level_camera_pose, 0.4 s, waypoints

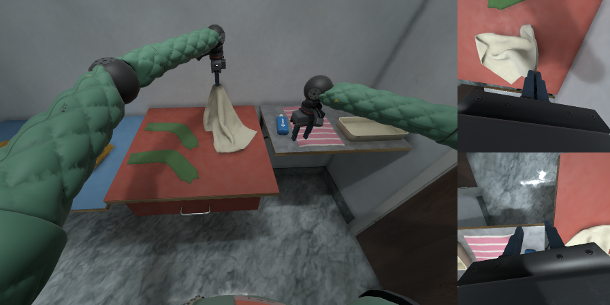R 298 482 563, 0 100 0, -97 0 -23, 44. L -60 403 899, 0 100 0, -3 0 100, 3. Base. Head -3 45. Camera 810, 0 72 70, 100 0 0
R575621391500600500403500477044 L485601475500600500497500600003 B500500500 E500500

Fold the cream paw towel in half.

R567624403 L485601475500600500497500600000
